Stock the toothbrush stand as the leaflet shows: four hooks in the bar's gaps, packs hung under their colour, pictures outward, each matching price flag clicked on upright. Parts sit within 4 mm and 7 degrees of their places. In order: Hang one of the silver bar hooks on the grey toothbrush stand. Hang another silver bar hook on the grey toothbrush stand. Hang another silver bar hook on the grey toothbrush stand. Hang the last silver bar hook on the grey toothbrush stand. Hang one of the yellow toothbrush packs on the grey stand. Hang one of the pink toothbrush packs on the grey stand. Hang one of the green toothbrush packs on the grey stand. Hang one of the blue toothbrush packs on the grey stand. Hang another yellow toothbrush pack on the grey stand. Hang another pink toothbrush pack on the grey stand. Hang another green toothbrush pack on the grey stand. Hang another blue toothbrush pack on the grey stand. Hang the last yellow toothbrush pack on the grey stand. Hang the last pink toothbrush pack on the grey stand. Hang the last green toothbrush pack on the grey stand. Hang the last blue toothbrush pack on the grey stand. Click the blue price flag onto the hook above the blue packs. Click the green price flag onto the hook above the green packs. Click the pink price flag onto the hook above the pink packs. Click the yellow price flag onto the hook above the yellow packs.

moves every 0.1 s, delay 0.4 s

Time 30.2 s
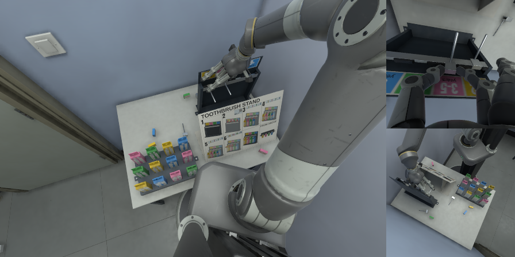C564 R536650390484596523410495457025t500475676i530608669m500522678r470609669e553525294 E514564

Rt500495500i500501499m500504500r500502499
Ri500508494m500504500r500507495
Ri500511492r500511492
Ri500513491r500510492
Ri500509493r500509493
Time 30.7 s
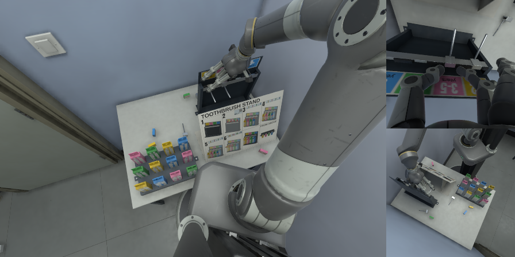C564 R536650390484596523410495457028t500473676i530608669m500525678r470609669e553525294 E514564

Ri500506496r500505495
Rr500504496
hold
hold
R501492498r500501499
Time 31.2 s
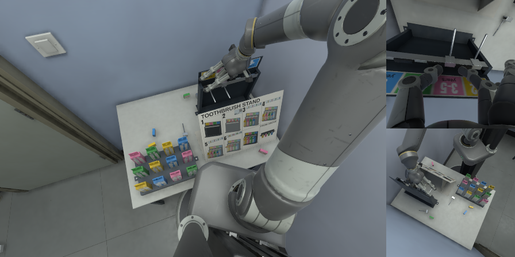C564 R536650390484596523410495457036t500469676i530622659m500528679r470620661e553525294 E514564

R501483495
R499479492499500500500i500500499
R495481490498500499500
R486492485495502497500i500501499
R474504479491504496500
